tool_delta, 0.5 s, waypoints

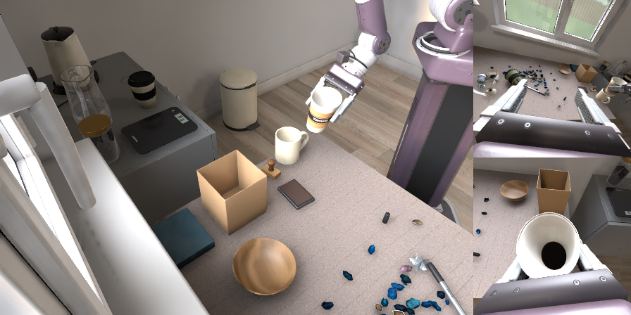R 212 578 804, -61 69 -39, -69 -21 69, 75. L 673 442 522, -88 29 -38, -43 -10 90, 94. Camera 781, -3 68 73, 100 5 0

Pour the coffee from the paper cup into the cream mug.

R468591508462488517499 L500500500
